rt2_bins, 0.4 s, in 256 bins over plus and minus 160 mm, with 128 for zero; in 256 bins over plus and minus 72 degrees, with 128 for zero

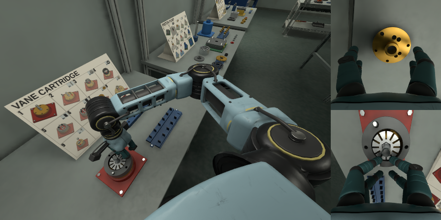R 371 -34 100, 0 0 -100, 91 41 0, 13, tips 18 -15 131, 19 15 131, -19 14 131, -19 -14 131. L 305 535 47, 0 0 -100, 70 -72 0, 112, tips 18 66 131, 19 -66 132, -19 -66 132, -19 66 131. Base. Camera 116 -43 571, 53 -38 -76, -58 -81 0

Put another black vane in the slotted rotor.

0 137 98 151 128 128 106 225 128 128 128 128 128 128 128 128 128 128 128 128 128 128 128 128 128 128 0 128 128 128 128 128 128 128 128 128 128 128 128 128 128 128
